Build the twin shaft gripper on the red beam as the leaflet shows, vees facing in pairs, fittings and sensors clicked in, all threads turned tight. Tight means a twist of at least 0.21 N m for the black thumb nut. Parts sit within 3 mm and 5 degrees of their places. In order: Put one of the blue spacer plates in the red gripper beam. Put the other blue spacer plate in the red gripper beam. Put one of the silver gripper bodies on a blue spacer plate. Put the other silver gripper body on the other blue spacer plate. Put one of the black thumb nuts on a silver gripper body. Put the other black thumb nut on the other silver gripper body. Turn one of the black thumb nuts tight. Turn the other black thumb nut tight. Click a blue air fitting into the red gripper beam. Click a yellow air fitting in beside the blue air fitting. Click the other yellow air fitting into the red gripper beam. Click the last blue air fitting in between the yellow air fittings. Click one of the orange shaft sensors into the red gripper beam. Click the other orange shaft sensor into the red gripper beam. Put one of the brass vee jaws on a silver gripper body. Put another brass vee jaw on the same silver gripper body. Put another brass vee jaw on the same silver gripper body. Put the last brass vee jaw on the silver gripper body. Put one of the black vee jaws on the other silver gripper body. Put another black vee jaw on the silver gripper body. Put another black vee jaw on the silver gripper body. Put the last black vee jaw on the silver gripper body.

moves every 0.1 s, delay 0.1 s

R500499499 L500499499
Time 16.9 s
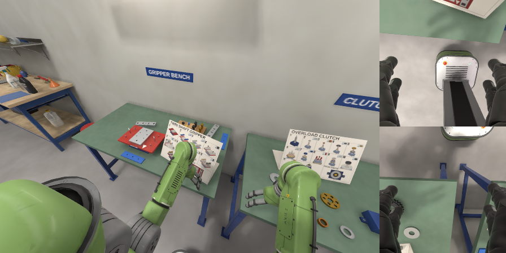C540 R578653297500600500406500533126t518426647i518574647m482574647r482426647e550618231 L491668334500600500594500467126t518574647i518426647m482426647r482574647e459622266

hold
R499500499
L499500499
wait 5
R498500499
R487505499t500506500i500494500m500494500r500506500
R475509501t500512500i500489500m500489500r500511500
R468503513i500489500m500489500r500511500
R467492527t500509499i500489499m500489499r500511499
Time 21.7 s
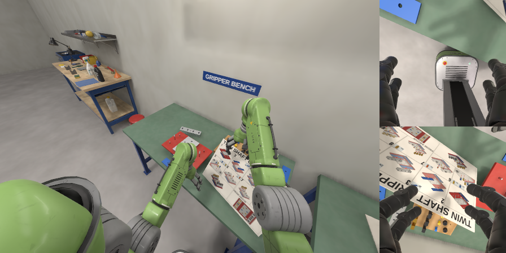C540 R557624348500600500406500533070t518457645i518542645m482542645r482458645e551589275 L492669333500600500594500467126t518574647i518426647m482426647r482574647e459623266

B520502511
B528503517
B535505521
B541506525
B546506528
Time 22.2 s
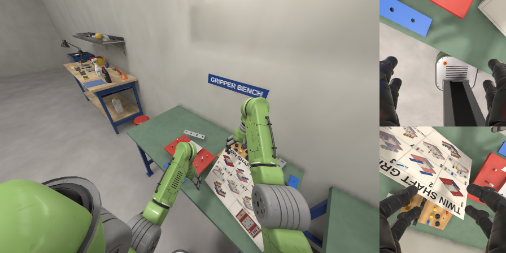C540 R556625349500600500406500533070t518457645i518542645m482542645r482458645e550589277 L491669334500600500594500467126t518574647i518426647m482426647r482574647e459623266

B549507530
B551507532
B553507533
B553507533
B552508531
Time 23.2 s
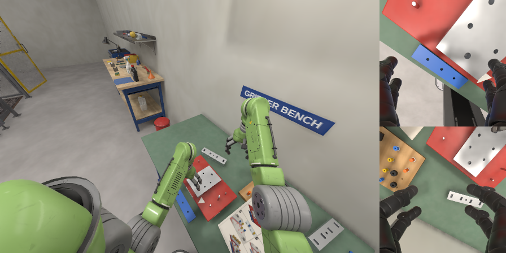C540 R556625348500600500406500533070t518457645i518542645m482542645r482458645e550588273 L491669333500600500594500467126t518574647i518426647m482426647r482574647e458623263

B519502511
B511502507
hold
hold
hold
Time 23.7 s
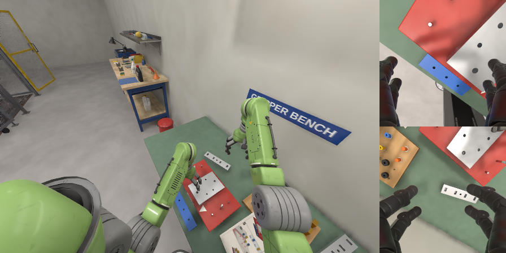C540 R556625348500600500406500533070t518457645i518542645m482542645r482458645e550588276 L491669333500600500594500467126t518574647i518426647m482426647r482574647e459623265

hold
hold
hold
hold
hold
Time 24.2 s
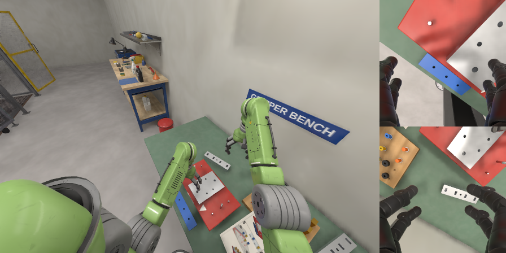C540 R556625349500600500406500533070t518457645i518542645m482542645r482458645e550589276 L491669334500600500594500467126t518574647i518426647m482426647r482574647e458623265

hold
hold
R489507493500499500500 L487494502500498500500
R478515487500497500500e490511487 L473489507500495500500e498497502
R468521482500494500500e487517481 L461485510500489500500e494493501
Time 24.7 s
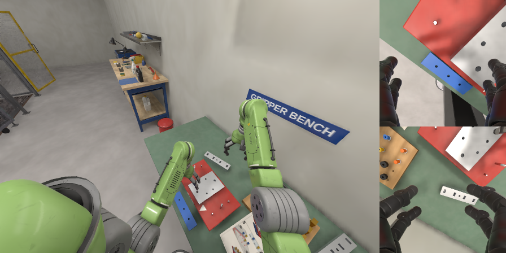C540 R551628346500600500405500531070t518457645i518542645m482542645r482458645e548591273 L486667335500600500595500470126t518574647i518426647m482426647r482574647e457622266

R461525478500490500500e485521479 L453483511500483500500e494492503
R458527476500486500500 L450481511500479500500e494492506
R458528476500485500500 L450481511500478501500e494492508
R459528477500485501500e492512490 L450482511500477501500e494494511
R460528478499485501500 L449484510500477501500e492495512
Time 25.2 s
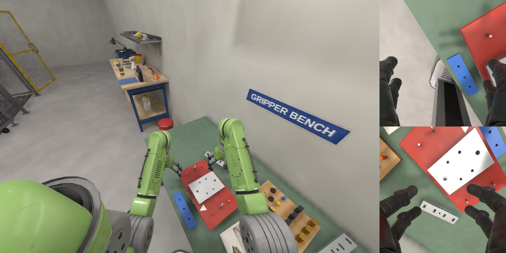C540 R530642335500600500400500507070t518457645i518542645m482542645r482458645e541602262 L460657342501600500600499507126t518574647i518426647m482426647r482574647e454618269

R460528477500485500500e494509489 L448486507500477501500e491494511
R459528476500485500500 L447490502500477501500
R459528476500485501500 L447496495500477501500
R460530476500485501500 L449504488500477501500
R461529477500485501500 L454512481500478501500
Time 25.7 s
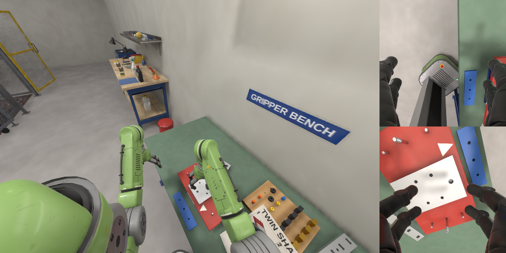C540 R507659323500600500402500479070t518457645i518542645m482542645r482458645e535611252 L431654342501600500587499549126t518574647i518426647m482426647r482574647e449617271

R462531478500485501500 L460518476500481502500
R464533479500485501500 L469520477500488502500
R465534480501485501500 L478518482500494501500
R468537481501488501500 L488511490
R471540483500491501500
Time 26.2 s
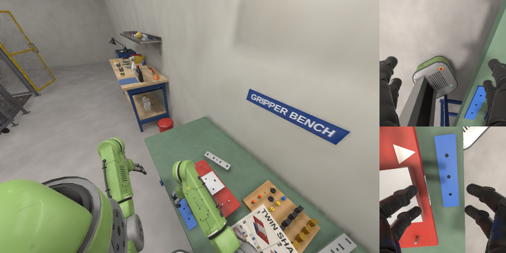C540 R486680311501600500412500452070t518457645i518542645m482543645r482458645e530620248 L415663333500600500576499566126t518574647i518426647m482426647r482574647e448624267

R481539488500495501500
R490533494
R497520497
hold
hold
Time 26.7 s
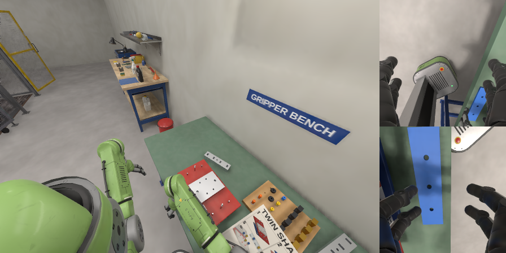C540 R482692309500600500414500450070t518457645i518543645m482543645r482458645e528626247 L416663333500600500576500565126t518574647i518426647m482426647r482574647e448624266

hold
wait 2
L501499498
L501498498
hold
R500499499
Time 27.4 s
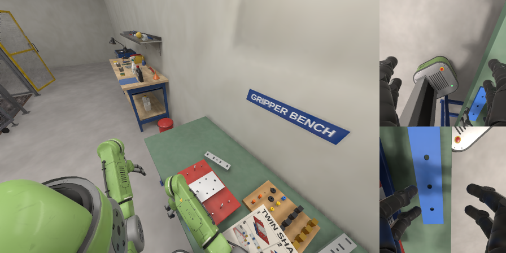C540 R482691309500600500414500450070t518457645i518543645m482543645r482458645e528626247 L416663333500600500576500565126t518574647i518426647m482426647r482574647e448624266

hold
hold
R499506496500499500500
R497512494
R496516493500499500500
R496516494
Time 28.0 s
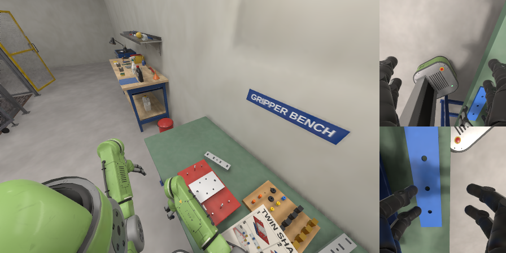C540 R480696307500600500414500449070t518457645i518543645m482543645r482458645e527627246 L416663333500600500576500565126t518574647i518426647m482426647r482574647e448624266

R498515496
R500512498
R501509499
R500506499
R499505497
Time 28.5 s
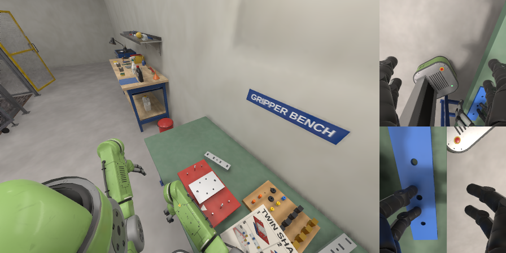C540 R480701307500600500414500448070t518457645i518543645m482543645r482458644e527629247 L416663333500600500576500565126t518574647i518426647m482426647r482574647e448624266

R497504496
R494504494
R491504492r500503501
R490504491
R491503491t500502501r500506502
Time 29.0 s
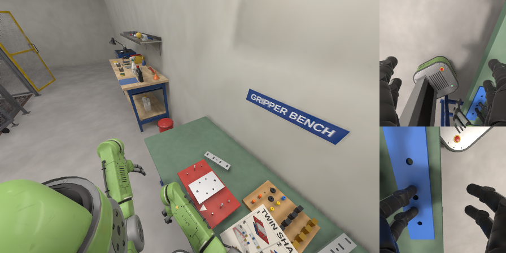C540 R475702305501600502414501449071t518456645i518543645m482543645r482453644e525629246 L415663333500600500576500565126t518574647i518426647m482426647r482574647e448624266

R493503492r500507502
R495503493r500508501
R498501495t500503500r500509501
R500498497r500509501
R503495499r500508500
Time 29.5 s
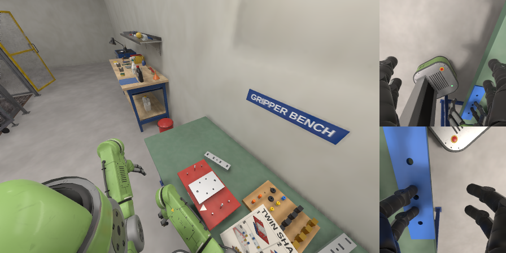C540 R473701303501600501414501448069t518458646i518543645m482543645r482457646e524629246 L416663333500600500576500565126t518574647i518426647m482426647r482574647e448624267

R507493502t500499500r500505500
R513494506r500498499
R517495509r500496500
R517497508r500495500
R513499506r500497500
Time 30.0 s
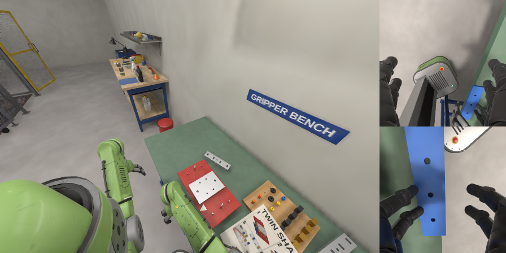C540 R479699306500600500414500448069t518457646i518543645m482543645r482460646e527629246 L416663333500600500576500565126t518574647i518426647m482426647r482574647e448624266

R507499503
hold
hold
hold
hold
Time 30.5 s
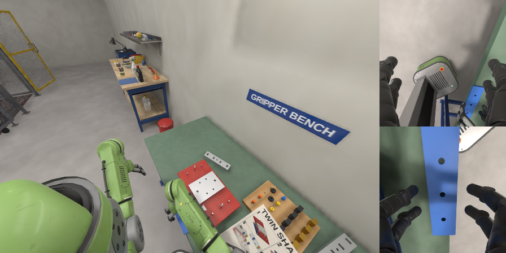C540 R481699307500600500414500448069t518457646i518543645m482543645r482457646e528629246 L416663333500600500576500565126t518574647i518426647m482426647r482574647e448624266

Rt500502496i500498496m500498496r500502496
R501501500t500504493i500495493m500495493r500504493
R501509499t500504493r500504493
R501518499500499499500t500504494i500496493m500496493r500504493
R501520499t500503497i500500499m500500499r500501499
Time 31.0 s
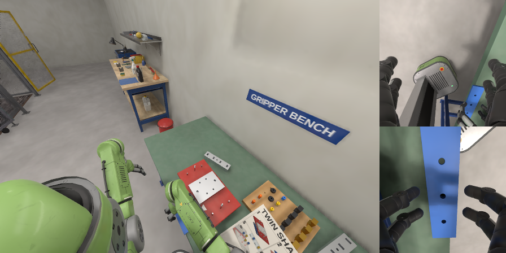C540 R481703307501600500415500448059t518462638i518537638m482537638r482463638e527630247 L416663333500600500576500565126t518574647i518426647m482426647r482574647e448624266

R501516499t500506502i500491499m500491499r500509499
R501508498t500498502i500499498m500499498r500501498
Rt500501499i500499499m500499499r500501499
Rt500505500i500493497m500493497r500508497
R501506497t500513497i500484494m500484494r500516494
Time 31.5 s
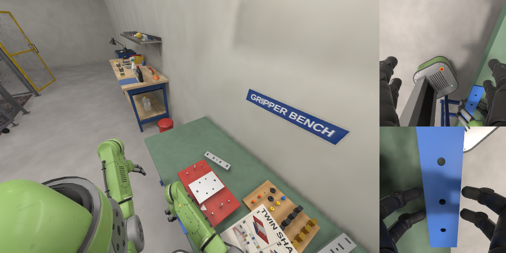C540 R481706308502600501415502447053t518464636i518533636m482533636r482467635e527630248 L416663333500600500576500565126t518574647i518426647m482426647r482574647e448624267

Rt500502498i500500496m500500496r500500496
Rt500501497i500505500m500504500r500497500
R500504496500501502500t500501500i500500501m500499500r500502500
Rt500504501i500493500m500492500r500508500
R501502497499500501500t500507498i500488495m500488495r500512496
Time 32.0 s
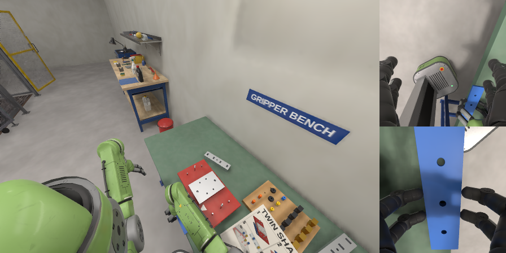C540 R481706308501600501414501448048t518468634i518531635m482531634r482468634e527631247 L416663333500600500576500565126t518574647i518426647m482426647r482574647e448624266

Rr500511496
Rt500507497
Ri500492497m500491497
hold
R501499497
R501497498
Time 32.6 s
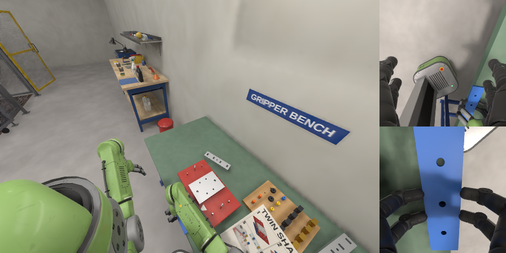C540 R481707307501600500415501448045t518469632i518530633m482530633r482469632e527631247 L416663333500600500576500565126t518574647i518426647m482426647r482574647e448624266

R501494499
R501489499
R501480499
R500470500500499500500
R501459503500497500500
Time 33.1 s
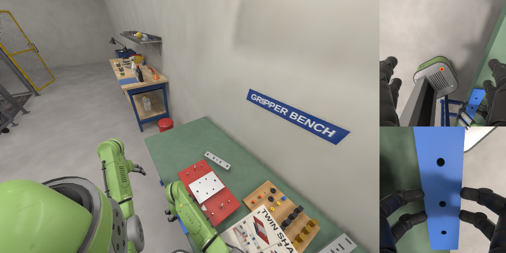C540 R481700307500600500415500448045t518469633i518530633m482530633r482469632e528629246 L416663333500600500576500565126t518574647i518426647m482426647r482574647e448624266

R503451505500493500500
R505448510500482500500
R508449516500472499500
R511453523500466499500
R513458530500464499500
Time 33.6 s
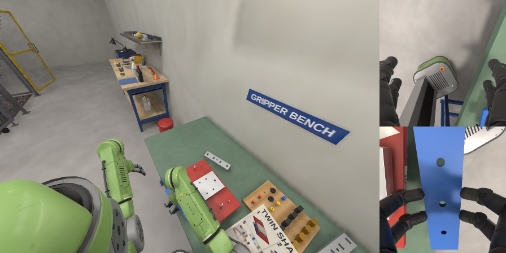C540 R484675313500600501435500424045t518469633i518530633m482530633r482469632e527618251 L416663333500600500576500565126t518574647i518426647m482426647r482574647e448624266

R516465537500464499500
R518473541500464499500
R520481545500463500500e498470534 Le500501500
R521488546500463500500e499478536
R522493547501464500500e500488538
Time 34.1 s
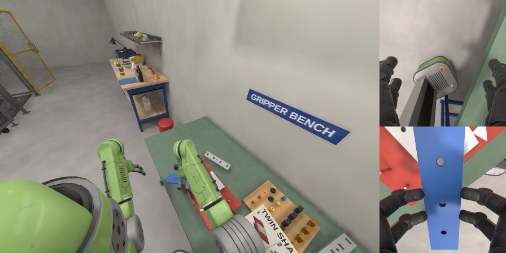C540 R493661336500600500499500400045t518469633i518530633m482530633r482469632e526604268 L416664333500600500576500565126t518574647i518426647m482426647r482574647e448625266

R521500547501465500500
R520508545501470500500
R518518539502477500500
R511525524502487501500
R505525509
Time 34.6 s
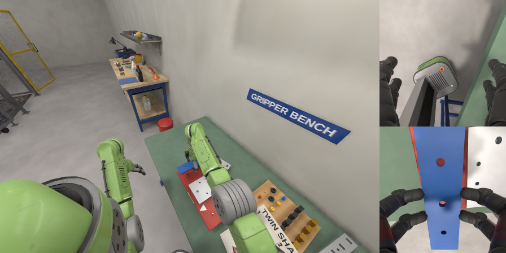C540 R503664359500600499550499414045t518469633i518530633m482530633r482469632e526597286 L416662332500600500576500565126t518574647i518426647m482426647r482574647e448624266

R502516501
hold
hold
hold
hold
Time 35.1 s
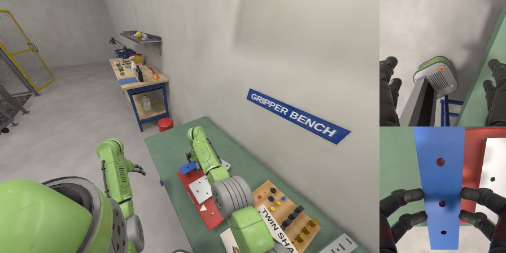C540 R504670360500600500551500414045t518469633i518530633m482530633r482469632e527599287 L416662332500600500576500565126t518574647i518426647m482426647r482574647e448624266

hold
R500500498
R499500496501501500500
R499500495e500508496
R500501496501501501500e501511497 Le499500501
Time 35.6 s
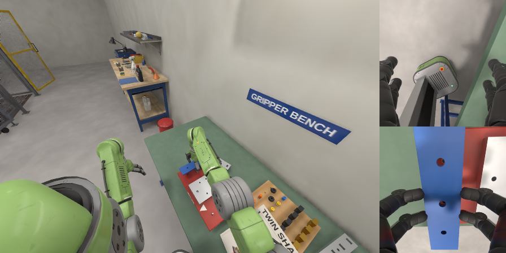C540 R504670359500600501551501414045t518469633i518530633m482530633r482469632e527601285 L416662332500600500576500565126t518574647i518426647m482426647r482574647e448623266

R500502497e501508499
R501503498
R501504499
R501504499
R500504499i500492499m500491498r500510497
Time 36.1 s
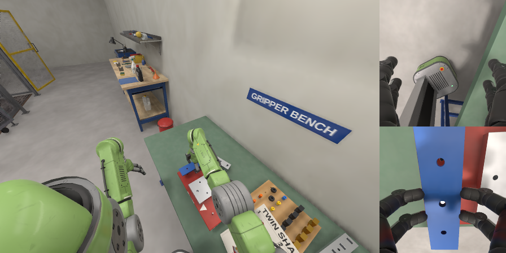C540 R503672359499600501550502414045t518469633i518530633m482530633r482469632e527603284 L416661332500600500576500565126t518574647i518426647m482426647r482574647e448623266

R500505498
R500504498
R501504498
R501504499
R501504499
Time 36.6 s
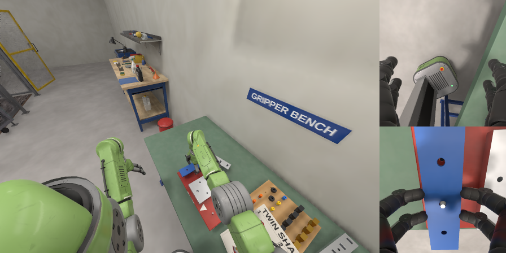C540 R503675359499600501550502413046t518469633i518531634m482531633r482470632e527604285 L416661332500600500576500565126t518574647i518426647m482426647r482574647e448623266

R501504499
R501504498
R501504498
R500505498
R500505499
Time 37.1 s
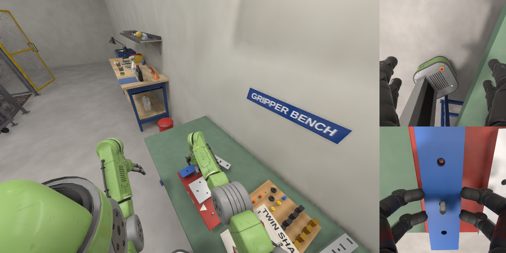C540 R503678359499600501550502414046t518469633i518531634m482531633r482470632e527605285 L416661332500600500576500565126t518574647i518426647m482426647r482574647e448623266

R501504499
R501503499
R501504498
R500504498
R500504498
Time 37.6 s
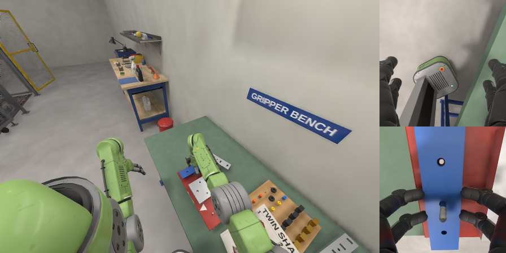C540 R503681359499600501550501413046t518469633i518531634m482531633r482470632e527606285 L416661332500600500576500565126t518574647i518426647m482426647r482574647e448623266

R501504499
R501504499
R501504499
R500504498
R500504498
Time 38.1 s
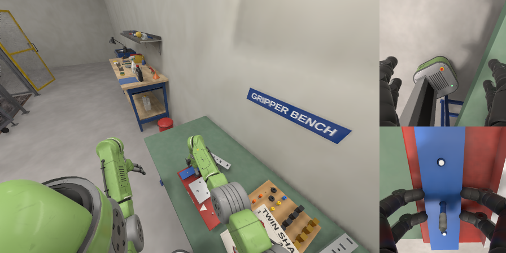C540 R503684359499600501550502413046t518469633i518531634m482531633r482470632e527607285 L416661332500600500576500565126t518574647i518426647m482426647r482574647e448623266

R501505498
R501503499
R501503499
hold
R501499499
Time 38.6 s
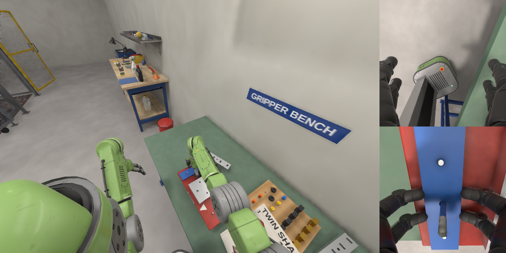C540 R503685360499600501550501413045t518469633i518531633m482531633r482470632e526607287 L416661333500600500576500565126t518574647i518426647m482426647r482574647e448623267

hold
hold
hold
hold
hold
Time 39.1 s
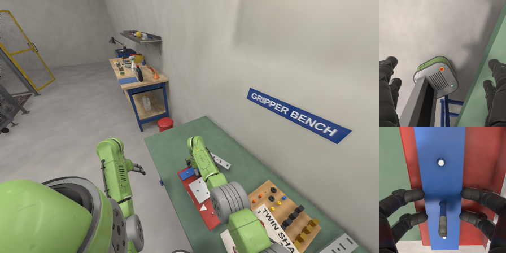C540 R503684359499600501550502413045t518469633i518531633m482531633r482470632e527607286 L416661332500600500576500565126t518574647i518426647m482426647r482574647e448623266

Rt500505498i500493499m500492498r500507498
R501499498t500502499i500497499m500497499r500503499
R501497498t500500501i500500501m500500501r500500501
R501496499t500499502i500501502m500501502r500499502
R501494499t500498503i500501503m500501503r500499503
R500493498t500499502
